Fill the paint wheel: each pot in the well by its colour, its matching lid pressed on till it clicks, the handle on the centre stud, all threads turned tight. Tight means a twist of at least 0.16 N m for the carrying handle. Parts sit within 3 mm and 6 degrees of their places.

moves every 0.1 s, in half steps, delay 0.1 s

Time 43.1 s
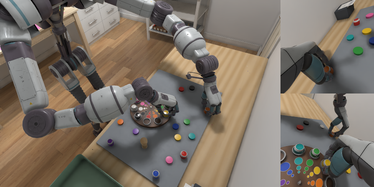C549 R517697383501600500600499501024t522533654i531577655m506577655e382648346 L574700386500600499465501594025t522467653i530422655m506423655e521623512

Rt500499500i500501500m500501500 Lm500506498
Rm500501500 Li499509498
Rt500497500i500503500m500503500
Rt500494499i500508499m500508499
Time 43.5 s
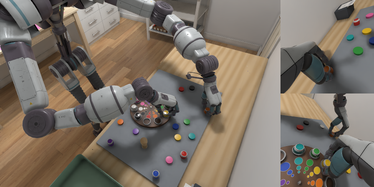C549 R517697383501600500600499501028t521531654i531580656m506579655e382648346 L574700386500600499465501594023t522467653i530422655m506423655e521623512

R501498498t500492500i499512499m500510500 L498496499
R503486488t500493500i499510499m500510500 L486480496e506486509
R507474469500498500500t500497500 L468464494e510480518
R516476441t500501500i500501500 L436460489
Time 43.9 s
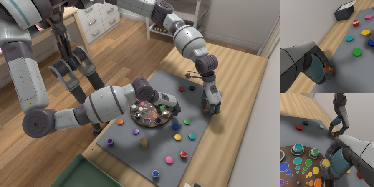C549 R518695380501600500600499501048t521523653i530591654m506590654e383647344 L572696385500600499465501594023t522467653i530422655m506423655e522621514

R521492417500496500500 L407468482t501486496i500509497
R527504401500496500500 L393476478t501484496i500510497m500506498
R527506397500496500500 L394478476t501482495i500511496m501507497
R529506398500496500500 L392480477e498504503
